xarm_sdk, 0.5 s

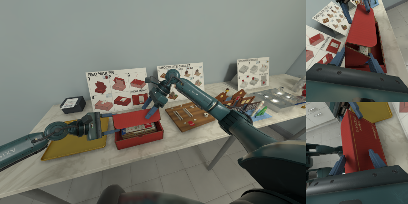R 484 -119 977, -4 65 -76, 99 -5 -9, 70. L 496 33 938, 29 -87 -40, -76 4 -64, 64. Base. Camera 111 -28 1316, 76 -26 -59, -33 -95 0
right.set_servo_cartesian([483.8, -119.4, 977.0, -173.0, -39.8, 82.6])
right.set_gripper_position(543)
left.set_servo_cartesian([495.6, 33.3, 938.1, -121.8, -40.7, -139.6])
left.set_gripper_position(498)
base.move(0.0, 0.0, 0.0)

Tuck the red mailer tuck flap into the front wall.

right.set_servo_cartesian([496.6, -120.1, 966.1, -170.0, -38.8, 80.4])
right.set_gripper_position(537)
left.set_servo_cartesian([495.1, 33.1, 936.9, -122.5, -41.0, -139.5])
left.set_gripper_position(653)
base.move(0.1, 0.2, 0.0)
